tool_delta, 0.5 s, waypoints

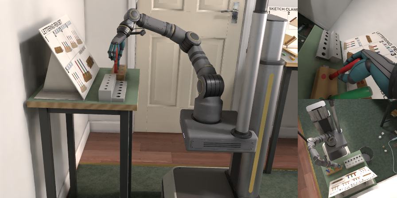R -133 374 1437, -9 99 -14, -53 -16 -83, 24, tips 12 21 104, 18 58 105, 3 58 106. Base. Camera 472, 1 37 93, 100 -4 0

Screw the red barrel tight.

R500498511491501497483t500508500i500492500m500490499
